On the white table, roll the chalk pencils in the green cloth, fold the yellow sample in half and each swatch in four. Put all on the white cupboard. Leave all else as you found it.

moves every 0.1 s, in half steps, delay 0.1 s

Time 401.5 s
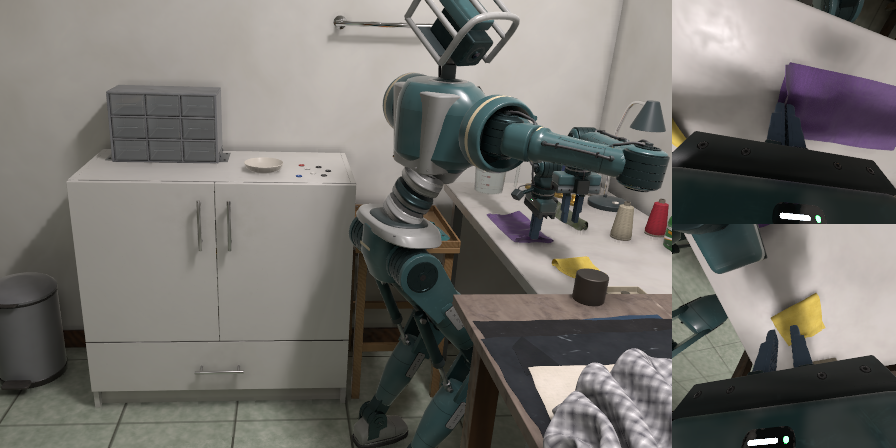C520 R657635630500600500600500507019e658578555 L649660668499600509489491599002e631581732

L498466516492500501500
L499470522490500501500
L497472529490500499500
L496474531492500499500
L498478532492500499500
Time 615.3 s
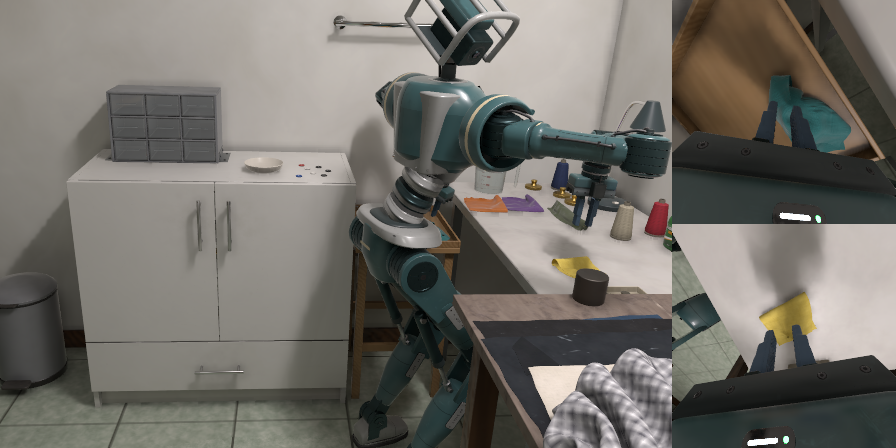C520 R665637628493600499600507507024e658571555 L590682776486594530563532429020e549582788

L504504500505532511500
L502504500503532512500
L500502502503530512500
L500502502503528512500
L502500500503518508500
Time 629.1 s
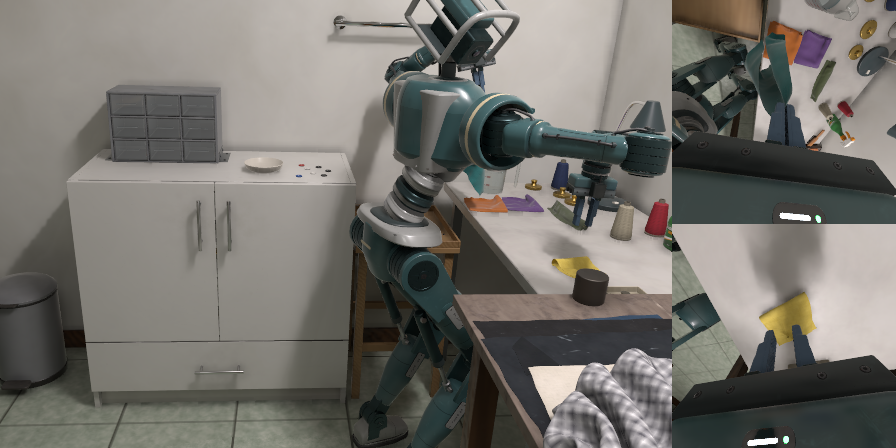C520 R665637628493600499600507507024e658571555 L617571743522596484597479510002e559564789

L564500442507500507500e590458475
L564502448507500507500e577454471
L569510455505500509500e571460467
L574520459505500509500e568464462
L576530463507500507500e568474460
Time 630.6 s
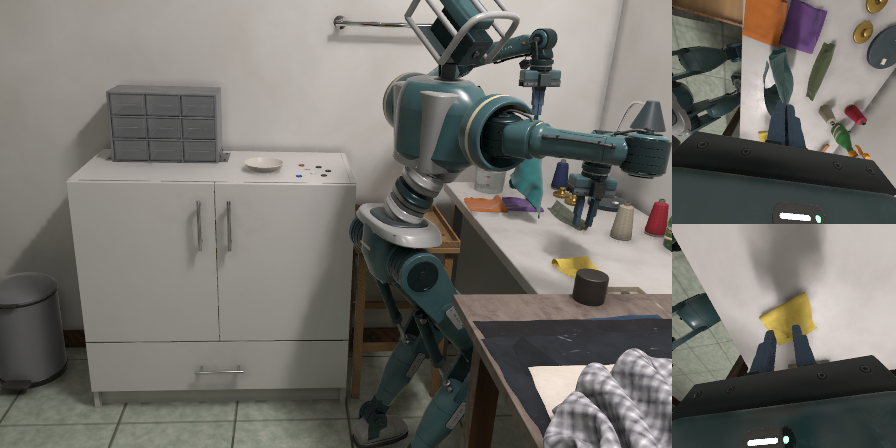C520 R665637628493600499600507507024e658571555 L654580719504600497600496508002e601549770

hold
hold
hold
hold
hold
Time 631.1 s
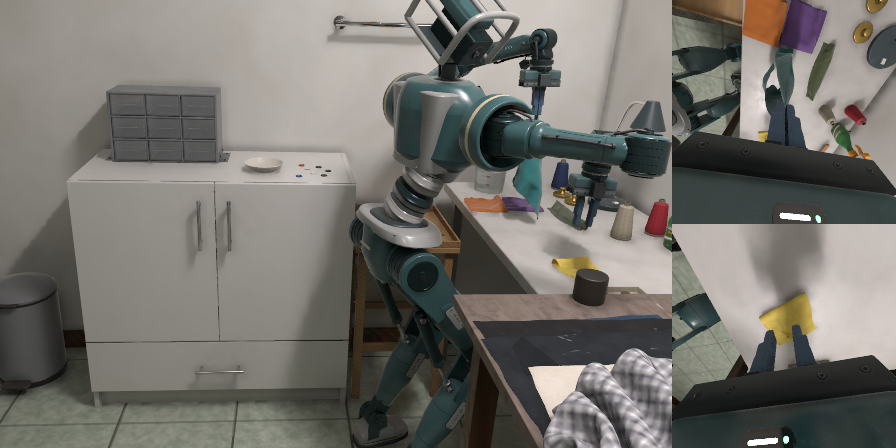C520 R665637628493600499600507507024e658571555 L654580719504600497600496508002e601549770

hold
hold
hold
hold
hold
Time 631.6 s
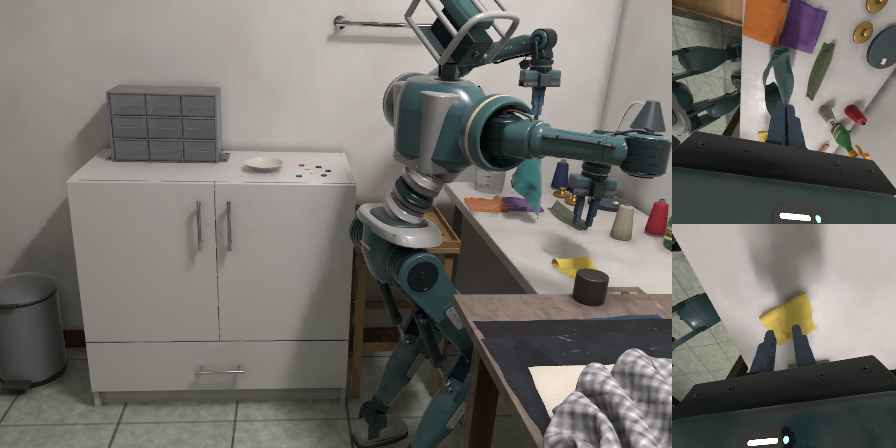C520 R665637628493600499600507507024e658571555 L654580719504600496600496508002e601549770

hold
hold
hold
hold
hold
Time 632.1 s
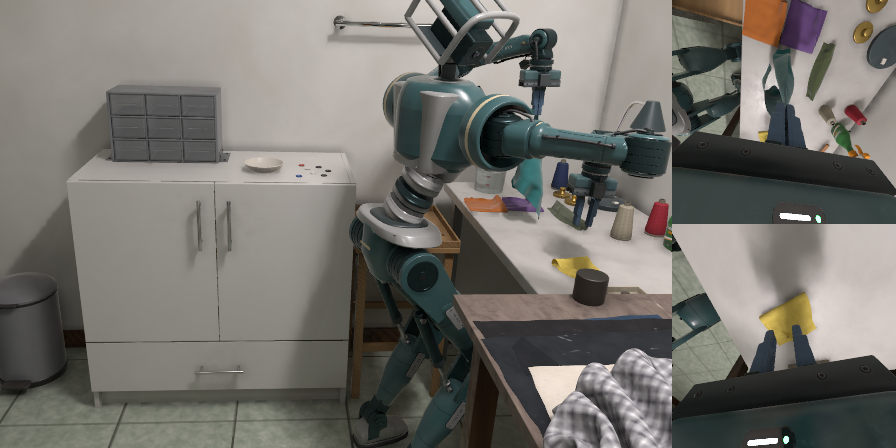C520 R665637628493600499600507507024e658571555 L654580719504600496600496508002e601549770

hold
hold
hold
hold
hold
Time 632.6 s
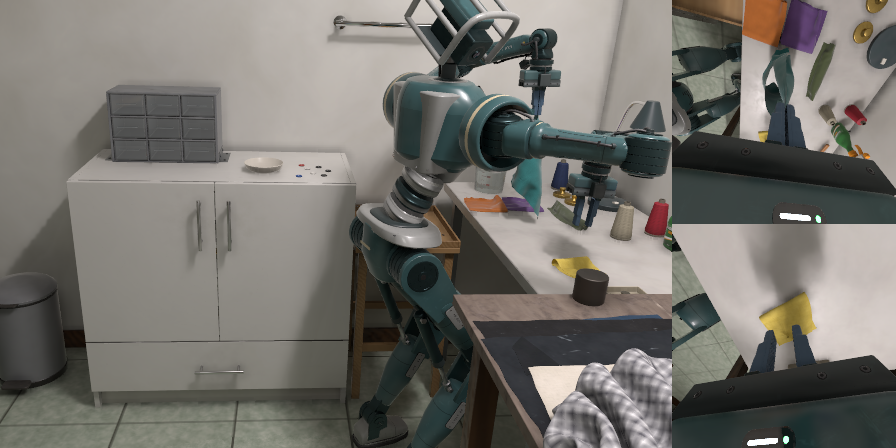C520 R665637628493600499600507507024e658571555 L654580719504600497600496508002e601549770

hold
hold
hold
R501498506510502499500
R499496512520502498500
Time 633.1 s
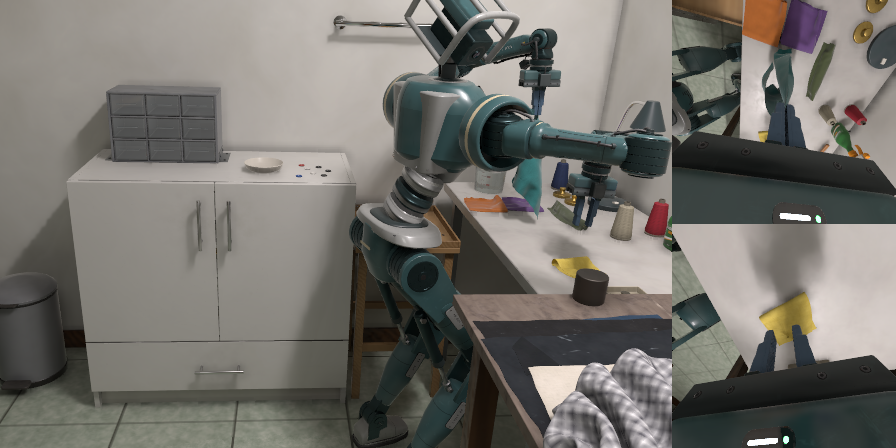C520 R665637628493600499600507507024e658571555 L654580719504600497600496508002e601549770

R496492515524502497500
R496488521524502499500
R495484527524502499500
R494484531524502497500
R494484531524504497500
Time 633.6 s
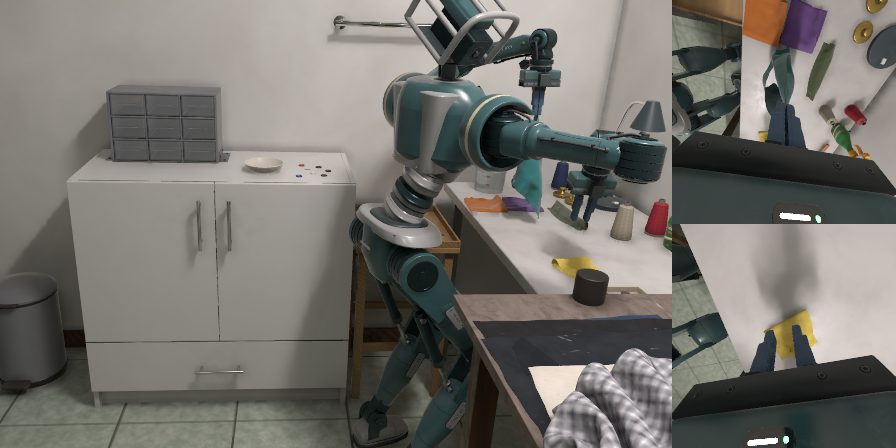C520 R664634633495598520600503506024e652572549 L654580719504600496600496508002e601549770

R494484533524504499500
R496488535524502499500
R496492535524502497500
R494496537526502499500
R493500543526502501500
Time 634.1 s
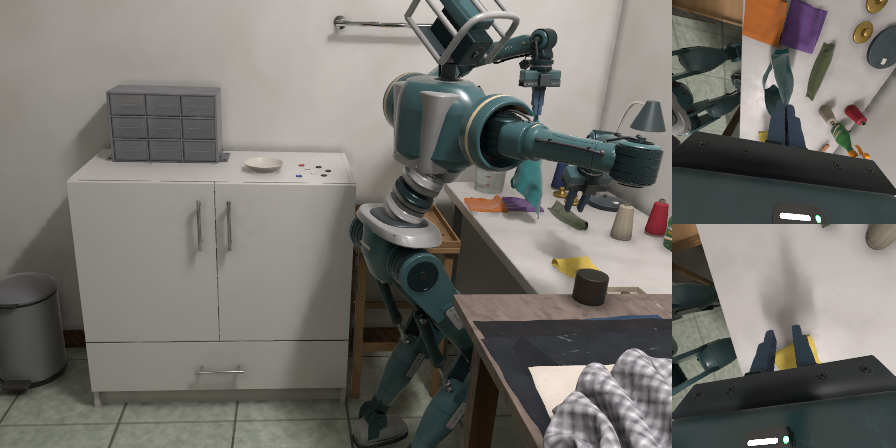C520 R663630643499591542600500504024e649574546 L654580719504600496600496508002e601549770

R494504549524502501500
R492504551524502501500
R494504551526502501500
R496504547526502501500
R496504537524504501500
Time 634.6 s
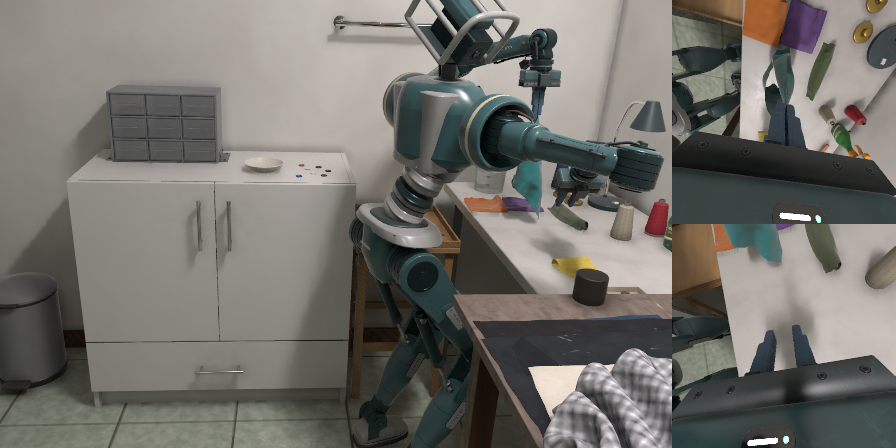C520 R661631656499578562600500502024e651577548 L654580719504600497600496508002e601549770

R497502525522502499500
R497500512516502500500
hold
R500500500500500500500
hold
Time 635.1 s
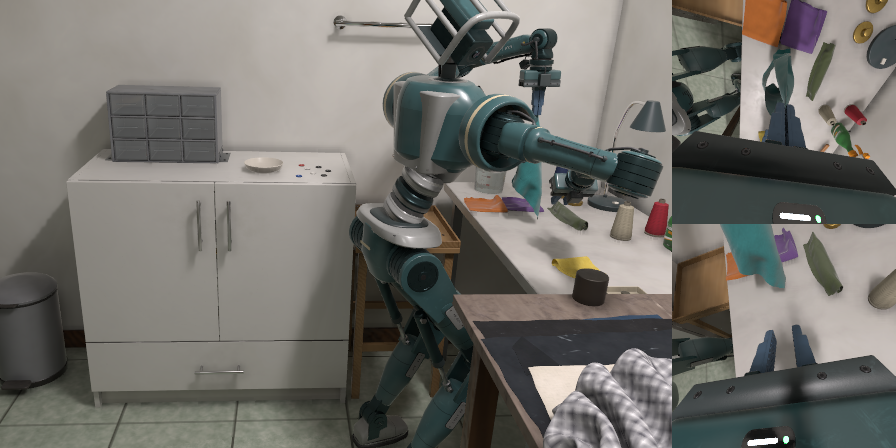C520 R660631662500567574600500500024e651579548 L654580719504600497600496508002e601549770

hold
L500500500500486502500
L500500500500472502500
L500498500500466502500
L500498498500466502500
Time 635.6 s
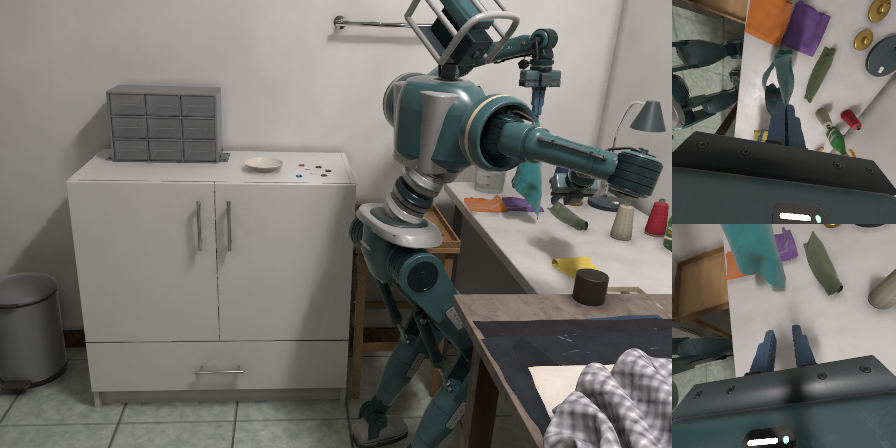C520 R660632662500567574600500500024e651579548 L654580719504600497598497518002e601549770

L502498498500466502500
L502500498500466500500
L502500498500466500500
L502498498498466502500
L502498498498466502500
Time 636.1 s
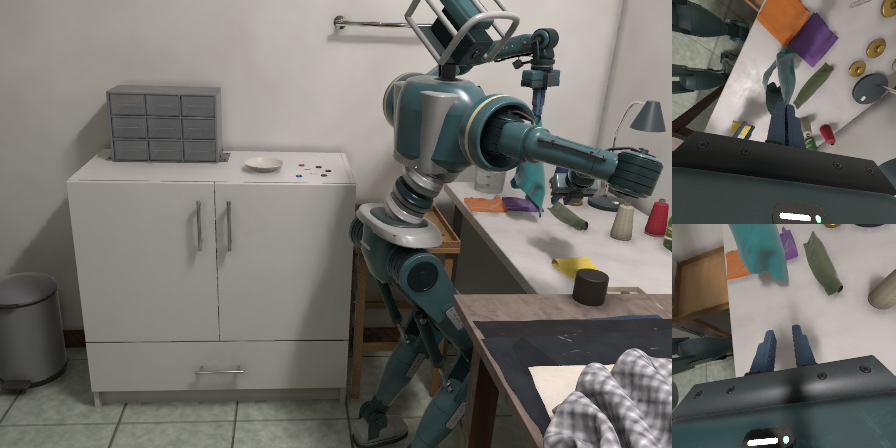C520 R660631662500567574600500500024e651579548 L654580719503600498587498549002e601547769

L502498498500466502500
L502498498500466502500e497486494
Re502492500 L502500498500466502500
L502500498500464500500
L502500498500464500500
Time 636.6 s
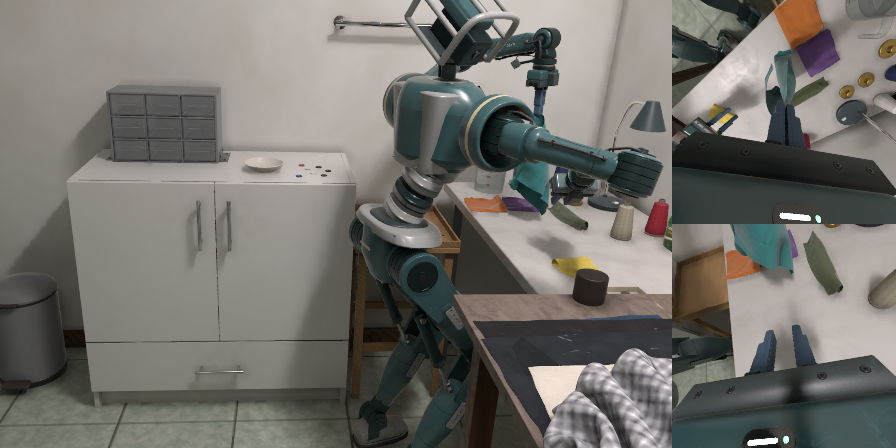C520 R660632662500567574600500500024e651579548 L654579718502600499567500575002e601544768

L502500498500464500500
L502500498500464502500
L500500498500462502500
L502500498500462500500
L502500498500464500500
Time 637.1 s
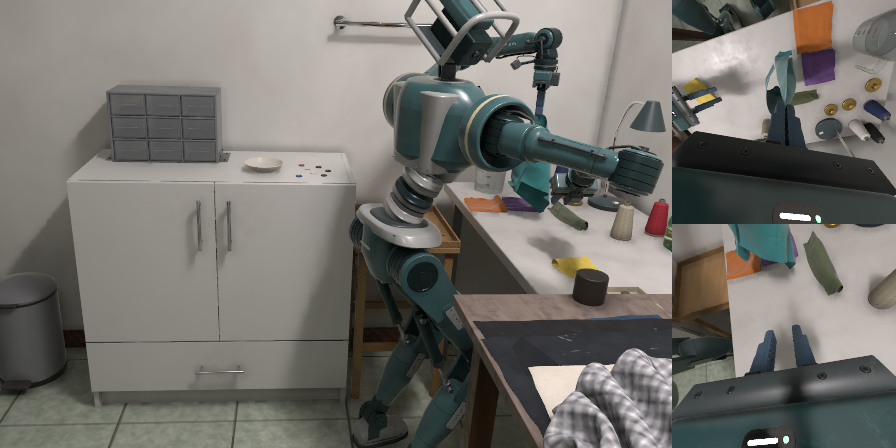C520 R660631662500567574600500500024e651578548 L655579717502600499537500593002e601542767

L502500498500464500500
L502500496500462500500
L502500496498462500500
L502500498498464502500
L502500500500464502500
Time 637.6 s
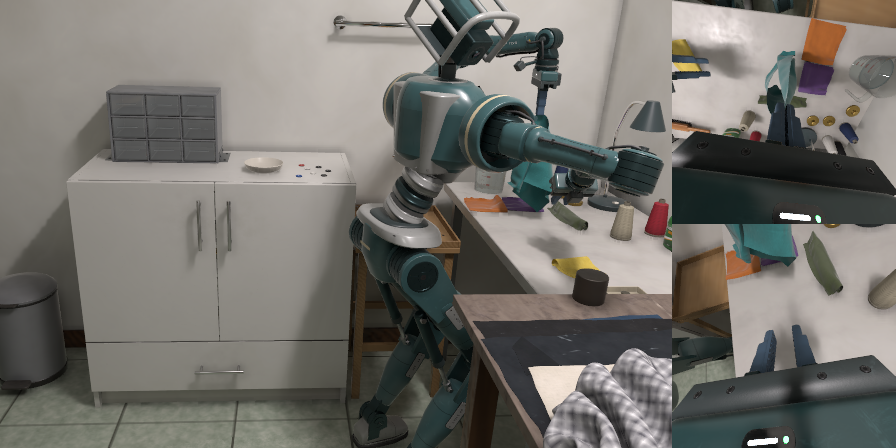C520 R660631662500567574600500500024e651578548 L655579716502600500502500600002e601541766

L502500498500462500500e497486494
L502500496500462500500
L502498496500464500500
L502500498500464502500
L502500498500462502500
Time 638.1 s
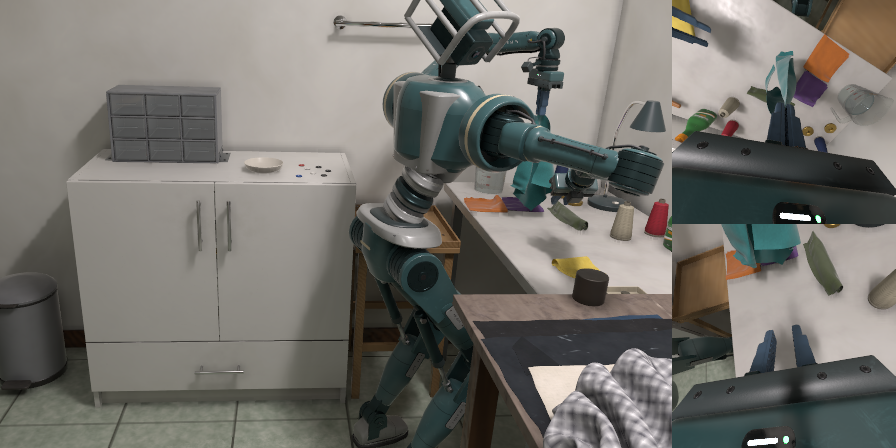C520 R660631662500567574600500500024e652578548 L656579716501600500467500594002e600538765

L502500498500462500500
L502500498500464500500
L500500498500464500500
L502500498500462500500
L502500498500464502500
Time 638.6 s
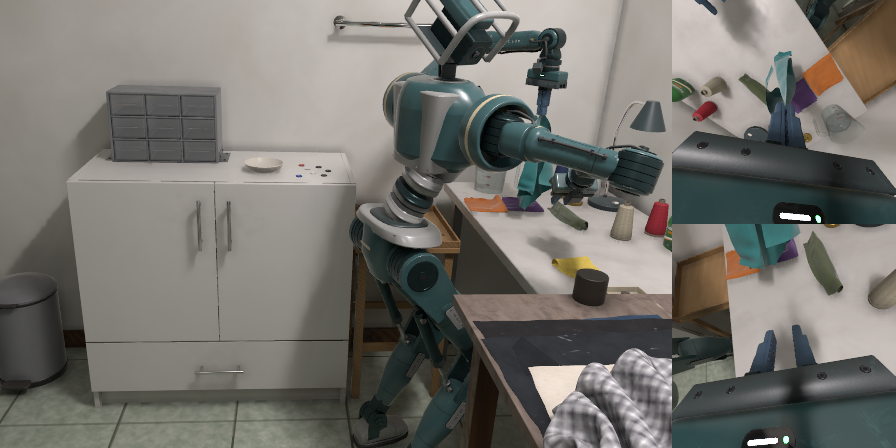C520 R660632662500567574600500500024e652578548 L656579715500600500436500577002e600536763

L502500498500466502500
L502500498500470500500
L502500498500472500500
L500500498500470500500e495488495
L502502498500470500500
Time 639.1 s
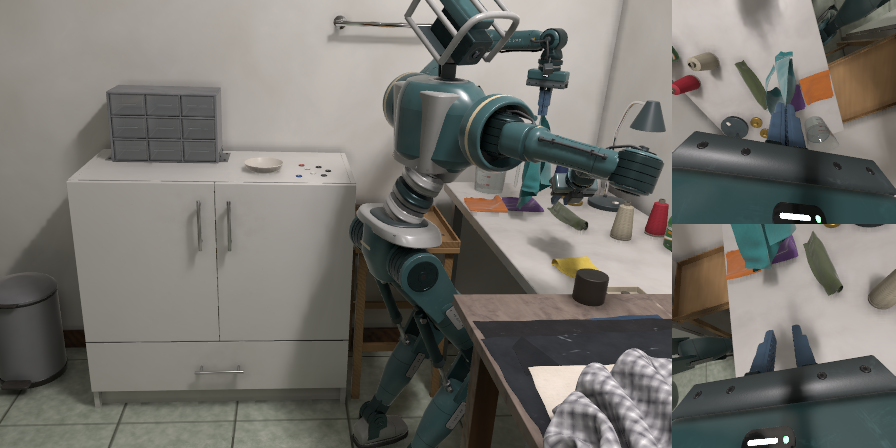C520 R660631662500567574600500500024e652578548 L657579714500600500415499553002e600534762

L502502496500472500500
L502502498500472500500
L502500498500470500500
L500500498500470500500
L500502498500472500500
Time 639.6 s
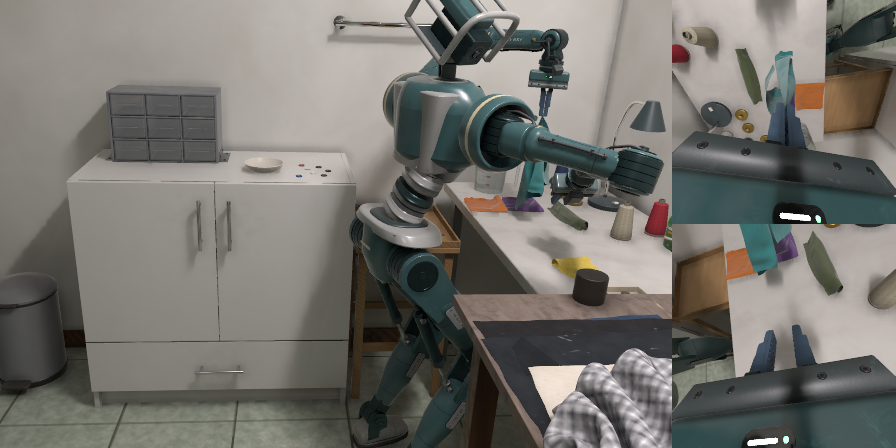C520 R660631662500567574600500500024e652578548 L657580714500600500404499527002e600532761

L502502500500472500500
L502500500500470500500
L500500500500470500500
L500500500500474500500
L500500498500484500500
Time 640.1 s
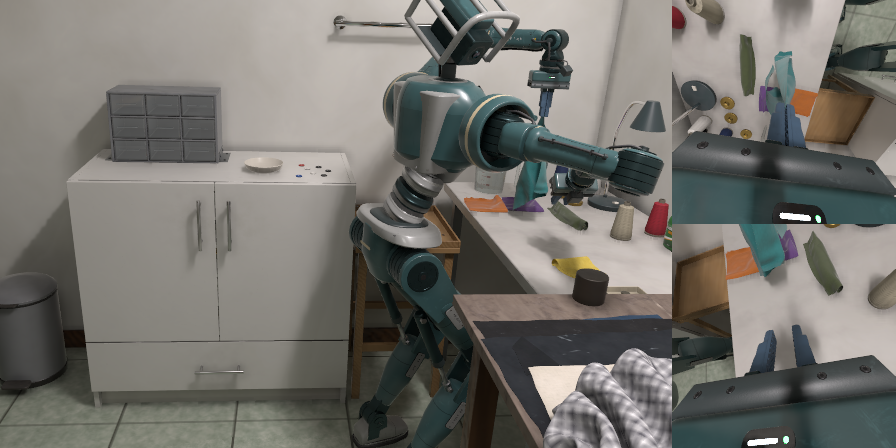C520 R660631662500567574600500500024e652578548 L657580713500600500400500500002e599530760

hold
L500500500
hold
hold
hold
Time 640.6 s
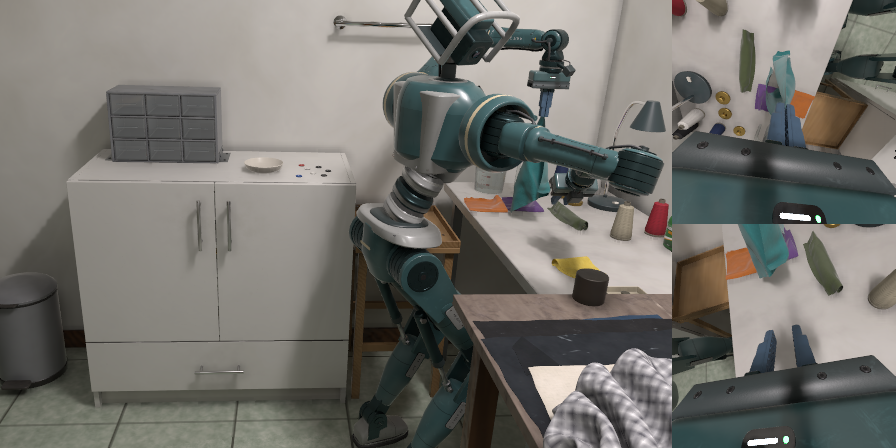C520 R660631662500567574600500500024e652578548 L657580713500600500400500493002e599530759

hold
hold
hold
hold
hold
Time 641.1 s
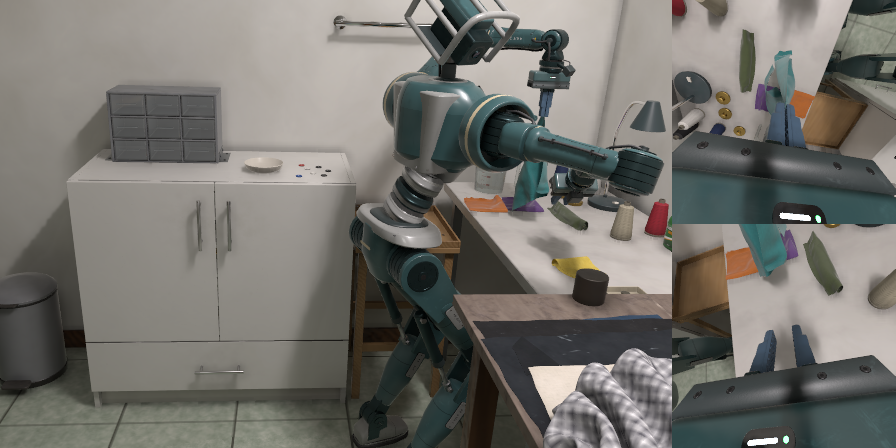C520 R660631662500567574600500500024e652578548 L657580713500600500400500493002e599530760

hold
hold
hold
hold
hold
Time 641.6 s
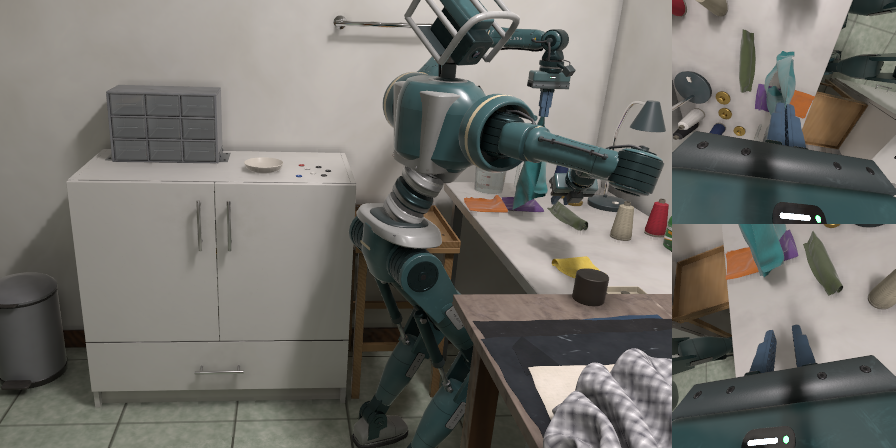C520 R660631662500567574600500500024e652578548 L657580713500600500400500493002e599530760

hold
hold
hold
hold
hold
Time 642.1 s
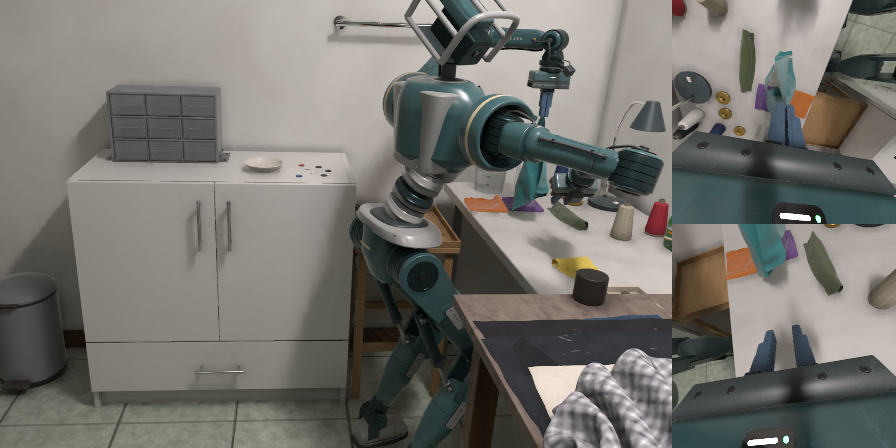C520 R660631662500567574600500500024e652578548 L657580713500600500400500493002e599530760

hold
hold
hold
hold
hold
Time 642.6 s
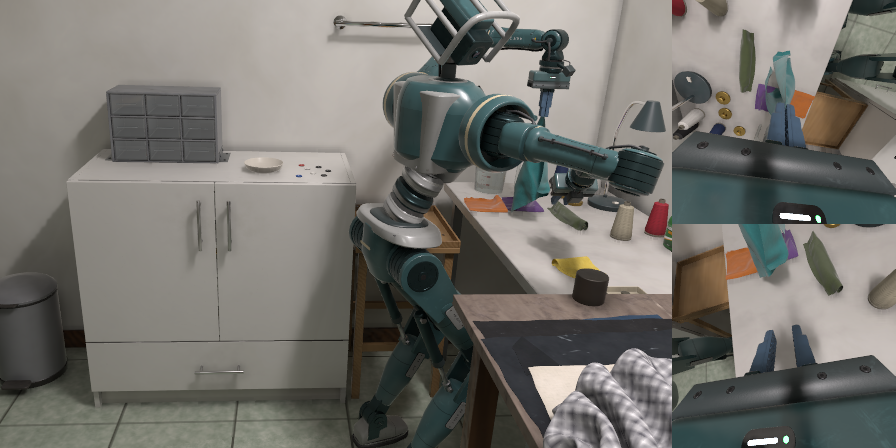C520 R660631662500567574600500500024e652578548 L657580713500600500400500493002e599530760

R501500506502504500500 L500500500500494500500
R504500514506510499503 L500500500500490500500
R503502522506512499500 L500500502500488500500
R504502530506510499500 L500500504500488500500
R504504538506510499500 L503500506500488500500
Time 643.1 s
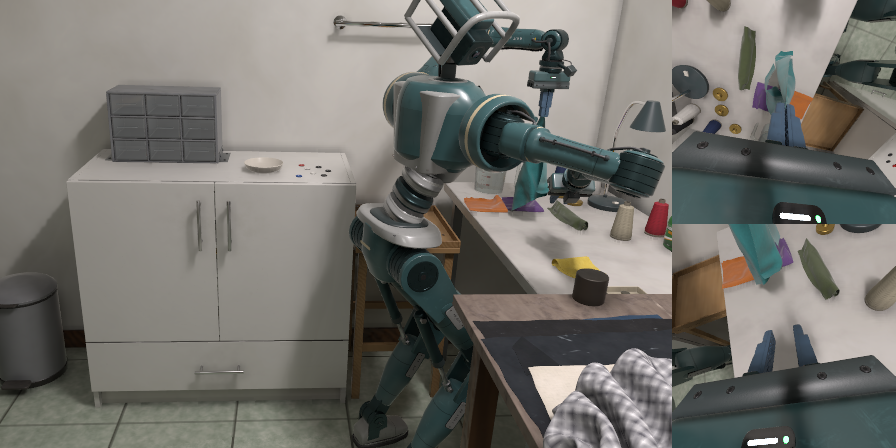C520 R661632665505565576600500493027e653580550 L657580713499600500401499486002e599529759

R507504541504512500500 L503500506500488500500
R505504544504512500500 L502498504500488500500
R503504544506512499503 L501498506500488500500
R501504540508512499500 L501500506500490500500
R503502538506512499503 L501500506500490500500
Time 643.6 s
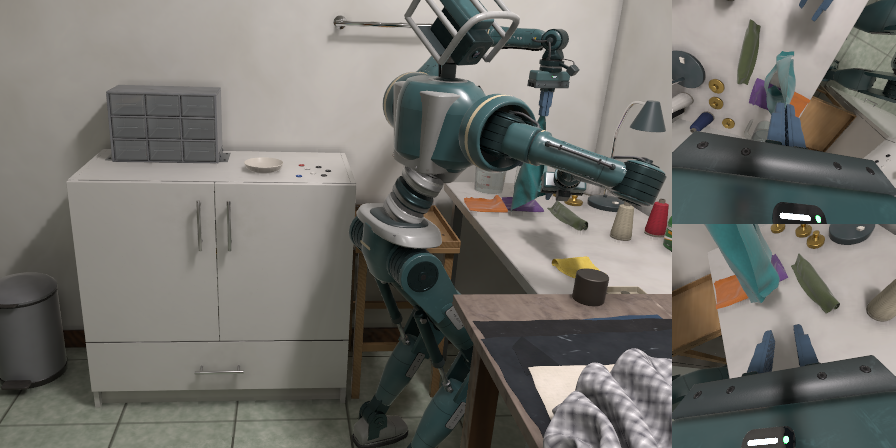C520 R662633677514561578599500483030e660587559 L658580715499600500403499475002e598529759

R502504536504512500500 L503498506500488500500
R500504534504514500500 L503498508500488500500
R498504532504516498500 L501500506500488500500
R498504532504518498500 L501500506500488500500
R498504532504518500500 L501500506500490500500
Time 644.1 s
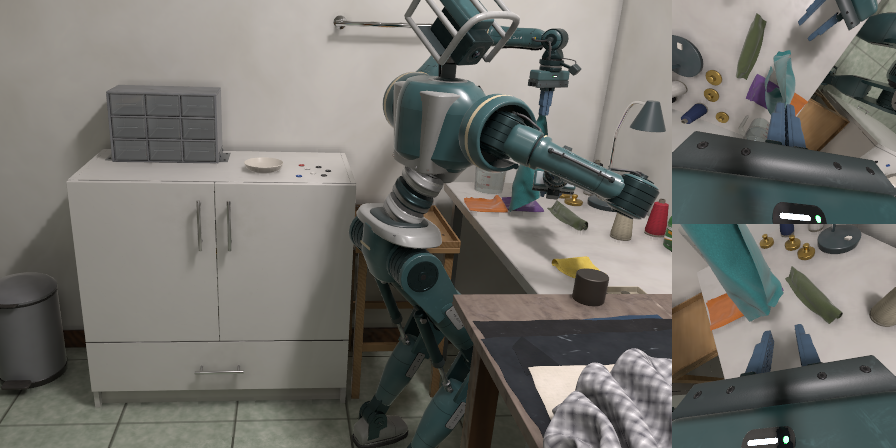C520 R662634686525557578595499470031e663597569 L658580717500600500407500464002e598529760

R498502532504516500503 L503498506500490500500
R499502528504516498500 L502498504500488500500
R499504524504516498500 L500500502500488500500
R500504516502516498500e500524534 L500500502500488500500
R501500510502516500500e501516526 L500500502500490500500
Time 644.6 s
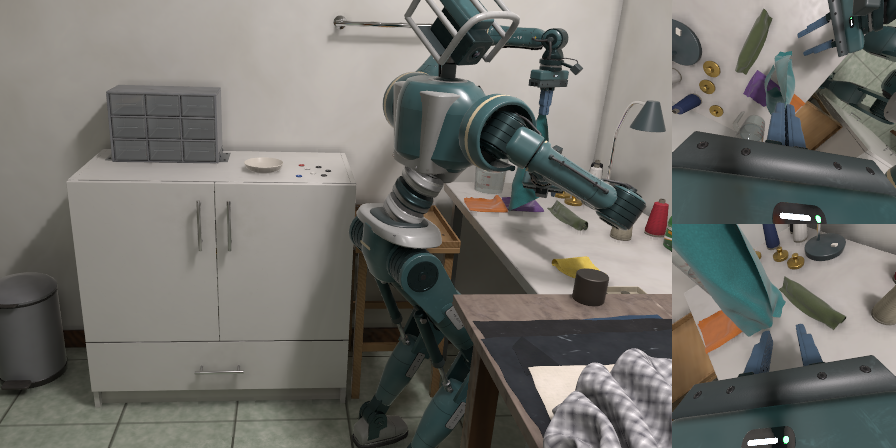C520 R662635694538554575589500455034e664608581 L658579718500600500411499455002e597528760

L500500500500494500500
R498500500502502500500 L500500500
R500500500
hold
hold
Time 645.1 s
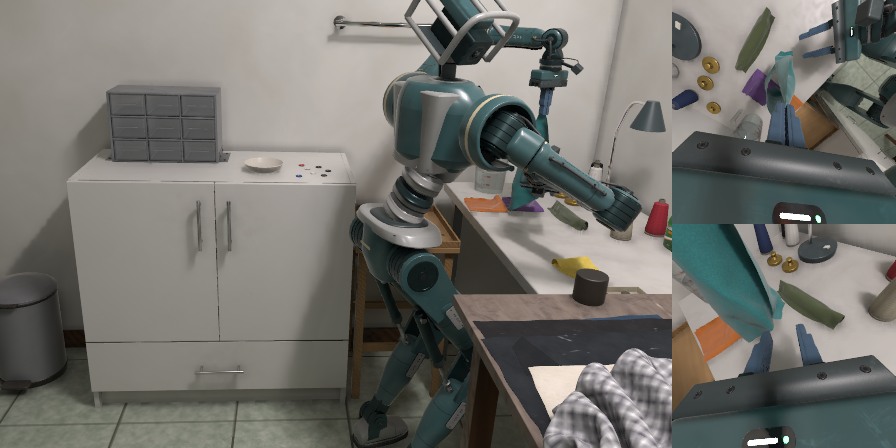C520 R662635695542553573587500450034e664610585 L659579718500600500413499451002e597528760

hold
hold
hold
hold
hold
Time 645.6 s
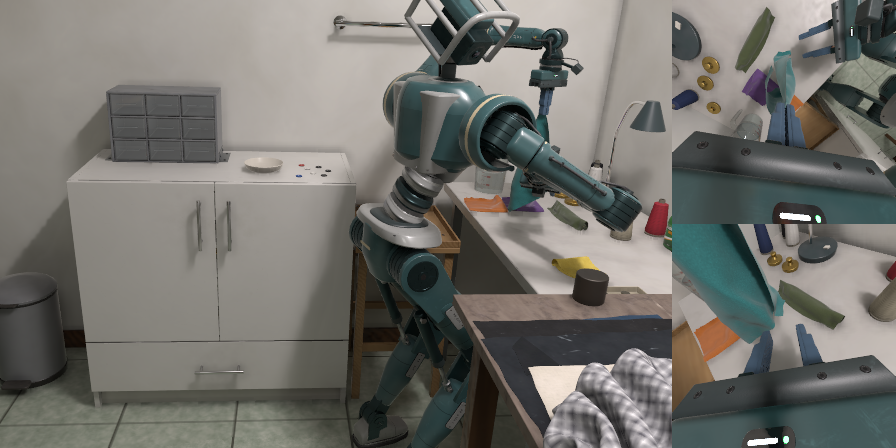C520 R662635695542553573587500450034e664610584 L659579718499600500413499451002e597528760

hold
hold
hold
hold
hold
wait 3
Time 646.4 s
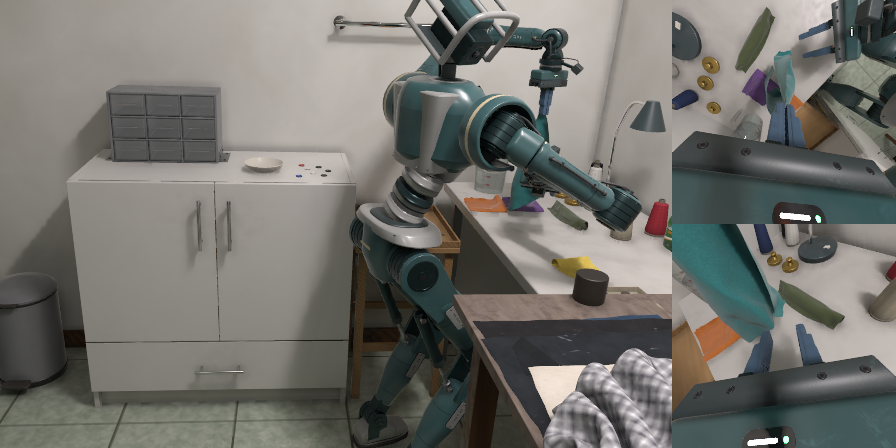C520 R662635695542553573587500450034e664610584 L659579718499600500413499451002e597528760

hold
hold
hold
hold
hold
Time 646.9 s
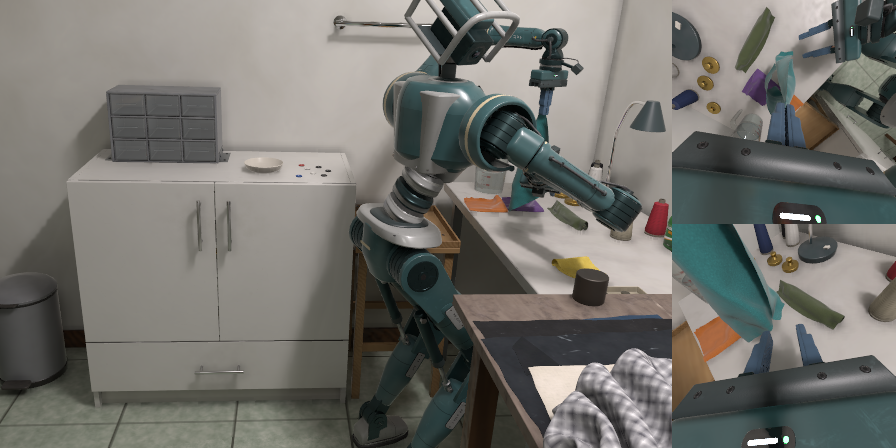C520 R662635695542553573587500450034e664610584 L659579718499600500413499451002e597528760

hold
hold
hold
hold
hold
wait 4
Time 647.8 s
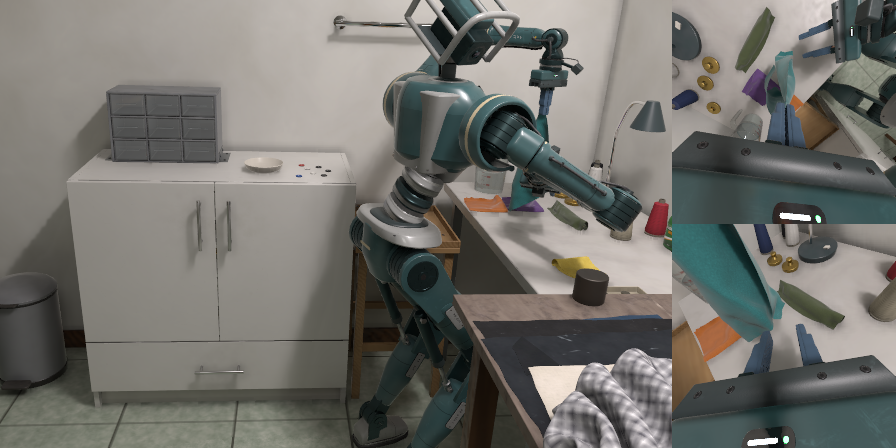C520 R662635695542553573587500450034e664610584 L659579718499600500413499451002e597528760

hold
hold
hold
hold
hold
R503502508
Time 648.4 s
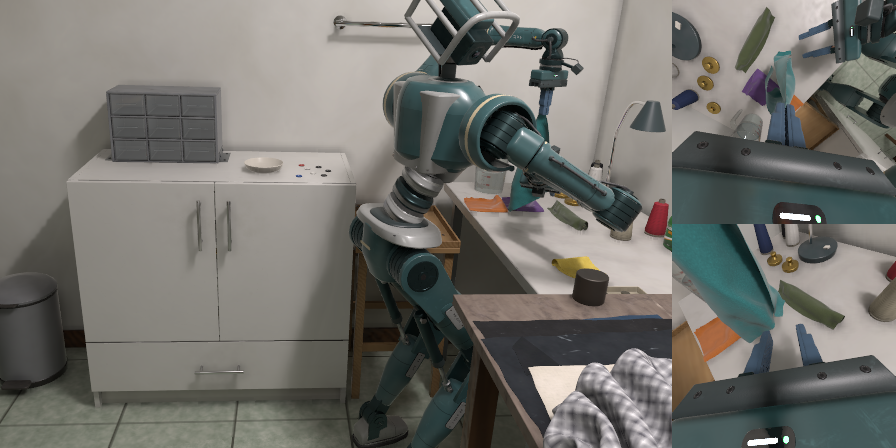C520 R662635695542553573587500450034e664610584 L659579718499600500413499451002e597528760

R506502515
R511504525
R514504533
R514504537
R514504535
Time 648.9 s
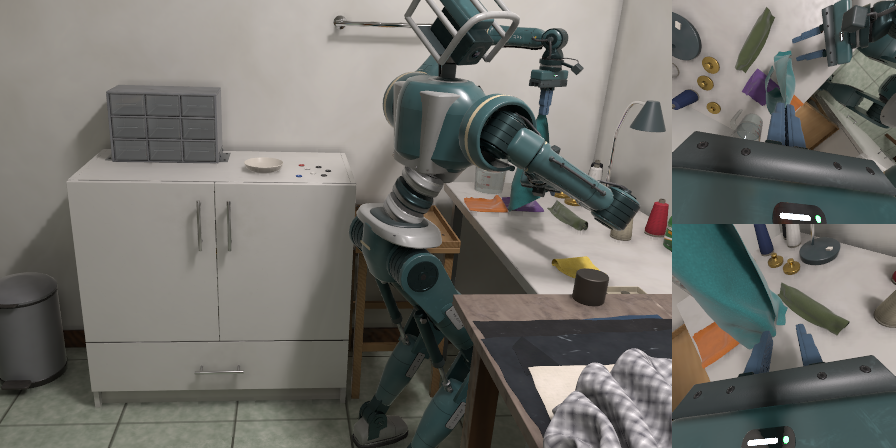C520 R664636700542553573587500450034e665611589 L659579718499600500413499451002e597528760

R511504527
R508502519
R503500510
hold
hold
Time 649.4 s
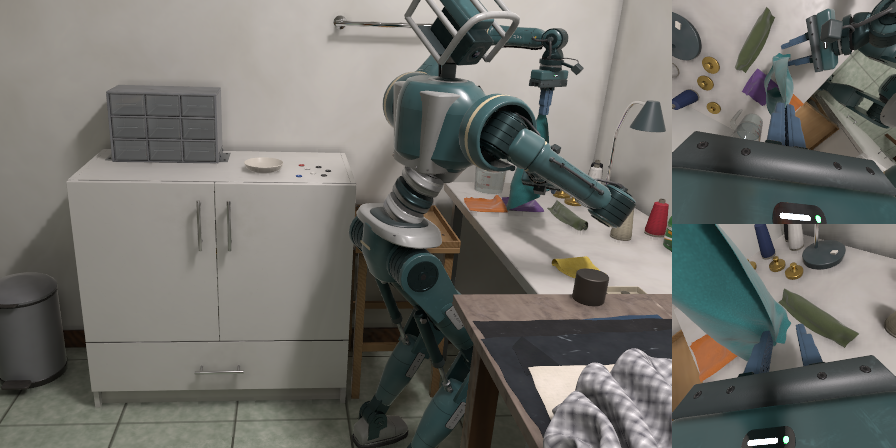C520 R667637707542553573587500450034e666612595 L659579718499600500413499451002e597528760

hold
hold
hold
hold
hold
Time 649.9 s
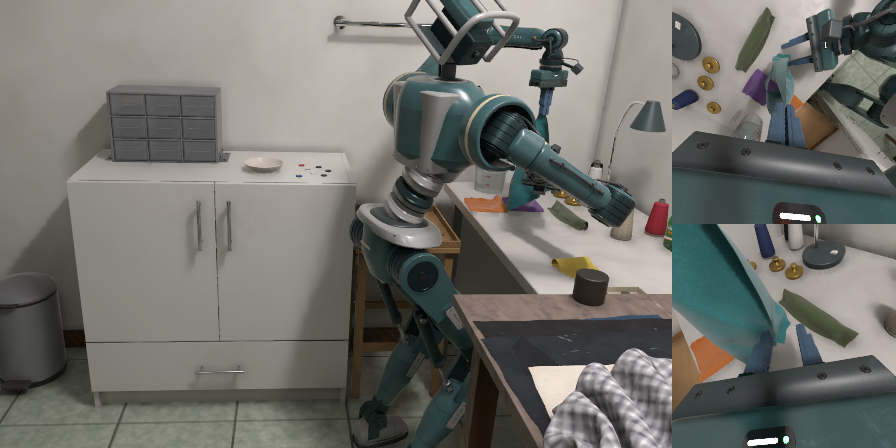C520 R667637707542553573587500450034e666612595 L659579718499600500413499451002e597528760

hold
hold
R500502502500500500494
hold
R500502502500500500493
R500500502500500500493
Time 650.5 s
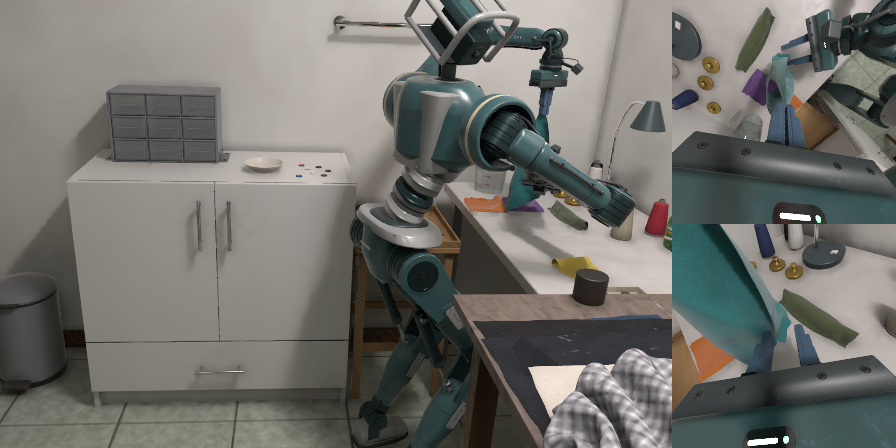C520 R667637707542553573587500450028e666612595 L659579718499600500413499451002e597528760

R498500502
R498502502500500500493
R500502502
R500500502500500500497
R500500502
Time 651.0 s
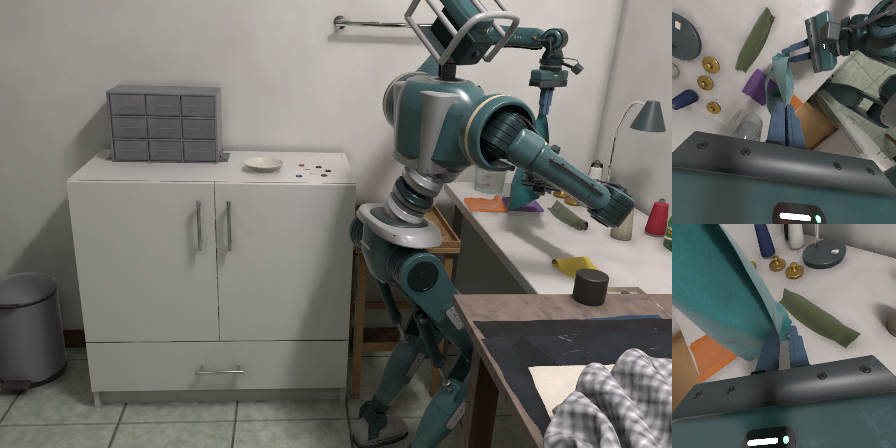C520 R667637707542553573587500450014e665612596 L659579718499600500413499451002e597528760

hold
hold
R500500500500500500496
hold
R500500500500500500497
